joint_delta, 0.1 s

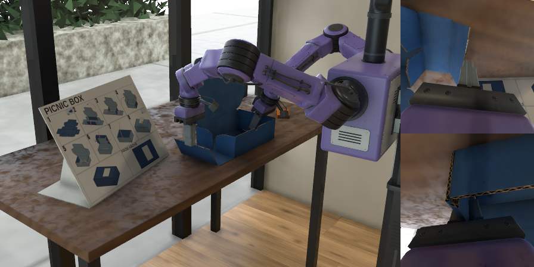R joints 109 39 60 120 -91 -81 117, 491 -125 31, 43 -7 -90, 11 99 -3, 13. L joints 129 41 40 97 -40 -80 54, 529 254 81, 0 1 -100, 10 99 1, 0. Torso joints 664. Base. Camera -337 1499 671, 52 -78 -35, -83 -55 0

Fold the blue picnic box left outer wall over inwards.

R501487498492508489506487 L494460515507512515530500 B500500500
